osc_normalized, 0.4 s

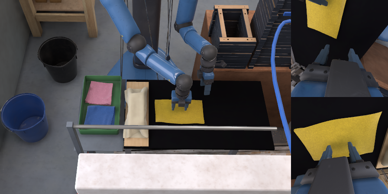R 481 171 34, 1 -1 -100, 0 -100 1, 54. L 383 306 65, 28 4 -96, -95 -13 -28, 64. Base. Camera 1361 -18 1542, -53 1 -85, 0 100 1

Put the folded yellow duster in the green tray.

[0.001, 0.001, -0.064, 0.000, 0.000, 0.000, -0.14, 0.000, 0.000, 0.000, 0.000, 0.000, 0.000, -0.36, 0.000, 0.000, 0.000]
